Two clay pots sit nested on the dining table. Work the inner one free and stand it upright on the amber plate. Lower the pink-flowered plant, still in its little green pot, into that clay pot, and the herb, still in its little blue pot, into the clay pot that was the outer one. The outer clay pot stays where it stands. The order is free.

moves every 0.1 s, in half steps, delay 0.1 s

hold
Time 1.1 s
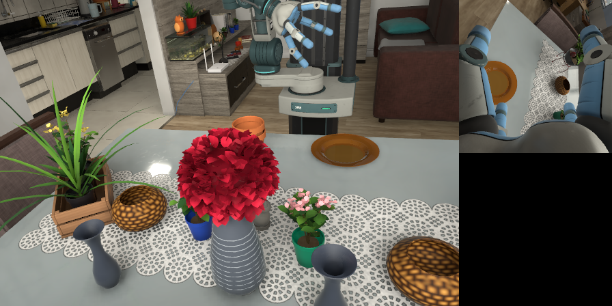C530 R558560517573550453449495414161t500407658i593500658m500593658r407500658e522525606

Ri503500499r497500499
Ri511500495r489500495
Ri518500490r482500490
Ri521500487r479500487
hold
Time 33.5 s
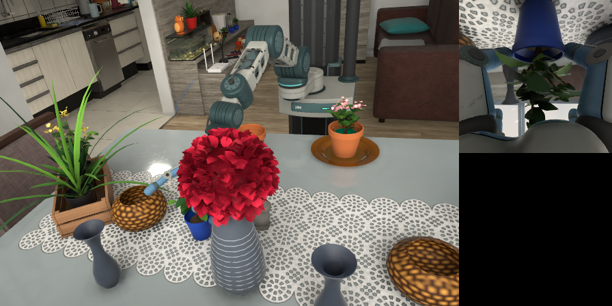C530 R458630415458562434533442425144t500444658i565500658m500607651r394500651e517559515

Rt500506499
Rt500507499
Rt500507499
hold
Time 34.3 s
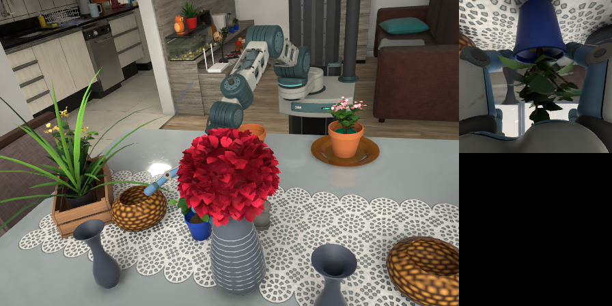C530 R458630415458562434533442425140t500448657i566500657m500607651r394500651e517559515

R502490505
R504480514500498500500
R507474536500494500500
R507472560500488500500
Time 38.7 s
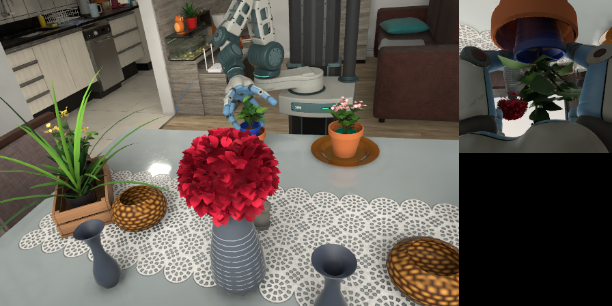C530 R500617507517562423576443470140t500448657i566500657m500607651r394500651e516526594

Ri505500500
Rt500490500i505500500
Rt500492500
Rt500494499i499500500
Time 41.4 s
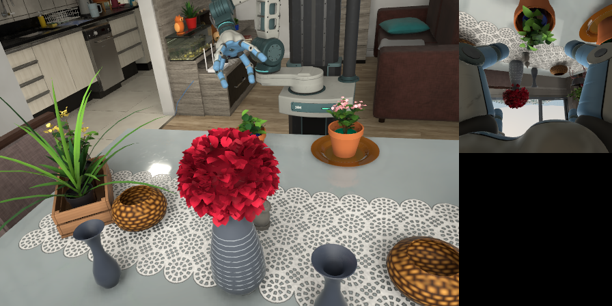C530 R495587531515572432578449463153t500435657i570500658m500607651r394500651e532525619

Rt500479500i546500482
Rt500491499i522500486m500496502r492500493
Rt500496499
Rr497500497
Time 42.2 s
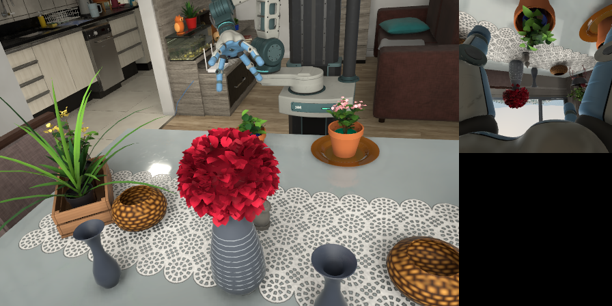C530 R495587531515572432578449463161t500407657i624500638m500593658r376500638e532525619

hold
hold
hold
hold
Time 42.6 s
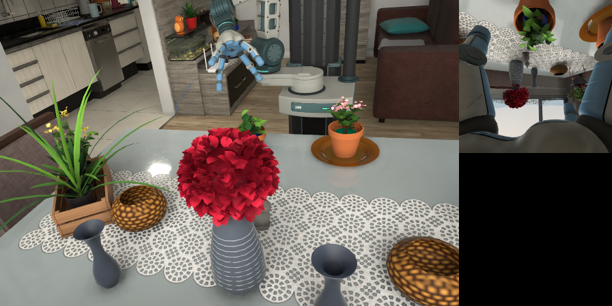C530 R495587531515572432578449463161t500407657i624500638m500593658r376500638e532525619

done
